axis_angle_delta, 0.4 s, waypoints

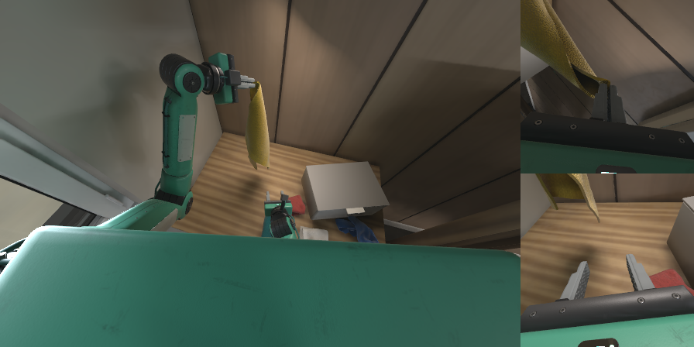R 470 -46 970, 88 10 -47, 11 -99 0, 55. L 624 61 1405, 65 -63 -44, 63 11 77, 2. Base. Head 3 58. Camera 123 4 1703, 53 3 -85, 5 -100 0

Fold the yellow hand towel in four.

right position: 0.0 0.0 0.0; rotation: 0.19 0.71 0.68 0.2
left position: 0.0 0.0 0.0; rotation: -0.40 -0.91 0.12 0.1; gripper: 0.0
base: 0.0 0.0 0.0
head: -0.2 0.0
